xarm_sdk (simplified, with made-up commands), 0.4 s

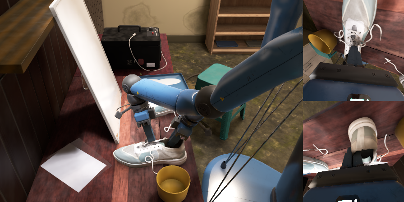R 394 15 57, 42 6 -91, -12 99 1, 8. L 471 51 93, -38 23 -90, 18 -93 -31, 0. Base. Camera 293 772 825, 19 -78 -60, -97 -25 1
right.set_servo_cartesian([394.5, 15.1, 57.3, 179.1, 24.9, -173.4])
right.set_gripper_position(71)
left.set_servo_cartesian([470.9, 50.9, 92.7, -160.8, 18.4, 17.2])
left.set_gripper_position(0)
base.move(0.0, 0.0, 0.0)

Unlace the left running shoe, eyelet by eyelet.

right.set_servo_cartesian([394.2, 13.6, 53.6, 179.2, 24.7, -173.4])
right.set_gripper_position(0)
left.set_servo_cartesian([470.5, 82.0, 127.4, -170.5, 7.8, 15.0])
left.set_gripper_position(4)
base.move(0.1, 0.1, 0.0)
